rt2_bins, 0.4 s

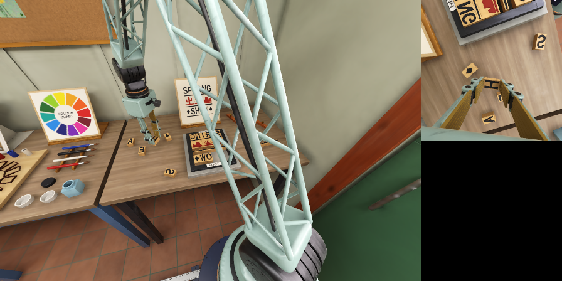R 697 154 82, 1 0 -100, -72 70 0, 49. Base. Head -29 43. Camera 53 169 584, 64 -36 -68, -49 -87 0

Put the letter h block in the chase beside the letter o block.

0 83 84 148 128 129 150 199 128 128 128 128 128
